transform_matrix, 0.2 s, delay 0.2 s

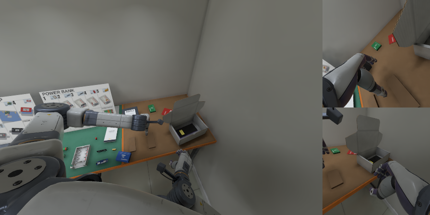R 339 19 102, 34 39 -86, 89 -42 17, 40, tips 15 20 124, 21 74 125, 4 74 125, -12 75 122, -27 77 109. L 480 241 93, 3 2 -100, -94 -34 -3, 96, tips 15 9 124, 24 -102 126, 6 -102 126, -10 -40 66, -21 -39 59. Base. Camera 125 26 693, 66 22 -72, 31 -95 0
right matrix: 0.293 0.892 0.345 0.339 0.821 -0.420 0.387 0.019 0.490 0.169 -0.855 0.102; gripper: 0.040; thumb: 0.015 0.020 0.124; index: 0.021 0.074 0.125; middle: 0.004 0.074 0.125; ring: -0.012 0.075 0.122; little: -0.027 0.077 0.109
left matrix: 0.345 -0.938 0.026 0.480 -0.939 -0.345 0.015 0.241 -0.005 -0.030 -1.000 0.093; gripper: 0.096; thumb: 0.015 0.009 0.124; index: 0.024 -0.102 0.126; middle: 0.006 -0.102 0.126; ring: -0.010 -0.040 0.066; little: -0.021 -0.039 0.059
base: 0.000 0.000 0.000

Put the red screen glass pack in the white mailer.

right matrix: 0.294 0.892 0.344 0.339 0.821 -0.420 0.387 0.019 0.489 0.169 -0.856 0.101; gripper: 0.039
left matrix: 0.201 -0.979 0.020 0.581 -0.980 -0.201 0.001 0.249 0.003 -0.019 -1.000 0.084; thumb: 0.015 0.009 0.125; little: -0.021 -0.039 0.060
